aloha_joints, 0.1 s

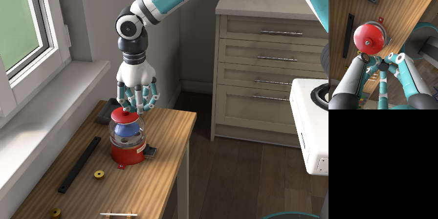R joints -1 26 100 0 55 -142, 602 15 209, 0 0 -100, -80 60 0, 23, tips 0 -19 146, 18 -7 145, 12 16 145, -12 17 146, -18 -6 145. Torso joints 654. Base. Camera 384 862 801, 14 -81 -57, -99 -14 -4
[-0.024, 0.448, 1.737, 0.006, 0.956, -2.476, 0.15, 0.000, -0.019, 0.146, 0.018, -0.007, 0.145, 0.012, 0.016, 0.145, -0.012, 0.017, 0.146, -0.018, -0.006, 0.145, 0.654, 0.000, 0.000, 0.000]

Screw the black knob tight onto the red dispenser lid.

[0.015, 0.528, 1.588, 0.004, 1.028, -2.671, 0.06, 0.000, -0.002, 0.136, -0.005, 0.002, 0.131, -0.001, -0.003, 0.130, 0.002, -0.004, 0.130, 0.004, 0.002, 0.130, 0.654, 0.000, 0.000, 0.000]
